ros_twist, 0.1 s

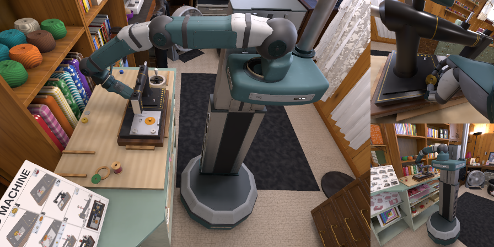R -46 -496 953, -29 23 -93, 57 82 3, 12, tips 14 28 107, 19 65 108, 6 45 62. Base. Camera 662 -268 1606, -66 1 -75, -1 100 2

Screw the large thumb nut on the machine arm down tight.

twist: {linear: {x: 0.009, y: -0.021, z: 0.006}, angular: {x: -0.04, y: -0.03, z: 0.02}}
gripper: {position: 0.000}
thumb: {thumb_x: 0.000, thumb_y: 0.000, thumb_z: 0.000}
index: {index_x: 0.000, index_y: 0.000, index_z: 0.000}
middle: {middle_x: 0.000, middle_y: 0.000, middle_z: 0.000}
cmd_vel: {linear: {x: 0.000, y: 0.000}, angular: {z: 0.00}}
